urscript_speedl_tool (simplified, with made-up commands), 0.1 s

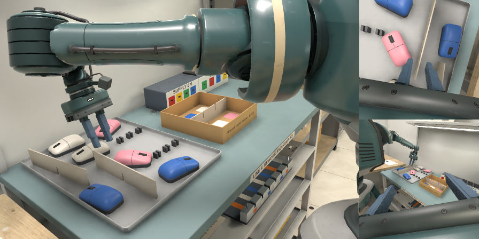R 568 132 747, -100 7 2, 0 -38 93, 110. L -223 354 684, 27 94 -21, -63 1 -78, 28. Base. Camera 455, -3 41 91, 100 7 0

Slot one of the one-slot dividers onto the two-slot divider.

right: speedl(in_tool([0.000, 0.000, 0.000, 0.00, 0.00, 0.00]), a=5)
right: rq_move(0)
left: speedl(in_tool([0.064, 0.015, 0.103, -0.03, 0.04, 0.07]), a=5)
left: rq_move(190)
set_base([0.000, 0.000, 0.00])
